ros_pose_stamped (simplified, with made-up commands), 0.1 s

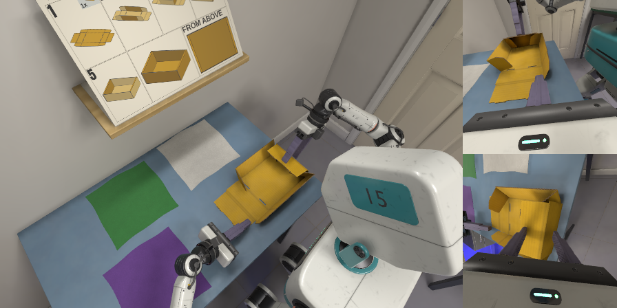R 393 -255 72, 5 48 -87, -9 -87 -49, 70. L 347 50 37, -7 -90 -42, -100 8 0, 0. Base. Camera 183 332 969, 36 -41 -84, -73 -69 2
right_pose: {position: {x: 0.3933, y: -0.2554, z: 0.0716}, orientation: {x: -0.967, y: 0.048, z: -0.013, w: 0.251}}
right_gripper: {position: 0.0697}
left_pose: {position: {x: 0.3470, y: 0.0499, z: 0.0374}, orientation: {x: 0.570, y: -0.621, z: 0.366, w: 0.396}}
left_gripper: {position: 0.0000}
base: {forward: 0.0000, left: 0.0000, turn_left: 0.000}

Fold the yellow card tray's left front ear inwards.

right_pose: {position: {x: 0.3924, y: -0.2553, z: 0.0689}, orientation: {x: -0.967, y: 0.047, z: -0.011, w: 0.248}}
right_gripper: {position: 0.0694}
left_pose: {position: {x: 0.3196, y: 0.0517, z: 0.0354}, orientation: {x: 0.569, y: -0.622, z: 0.364, w: 0.397}}
base: {forward: -0.0002, left: 0.0000, turn_left: 0.000}
